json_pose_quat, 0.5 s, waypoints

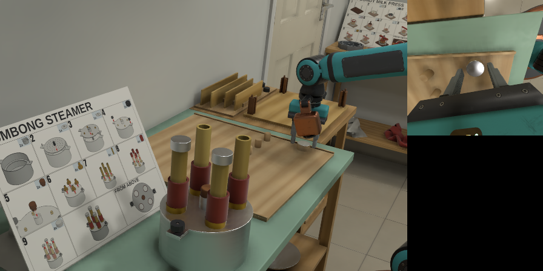R 477 -90 854, 0 0 -100, -99 -17 0, 54. Camera -23 1442 1514, 45 -81 -39, -86 -51 7
{"arm": {"position": [0.477, -0.090, 0.854], "rotation": [0.002, 0.765, -0.644, 0.001], "gripper": 0.054}}

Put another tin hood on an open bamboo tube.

{"arm": {"position": [0.476, -0.090, 0.847], "rotation": [0.002, 0.765, -0.644, 0.000], "gripper": 0.012}}
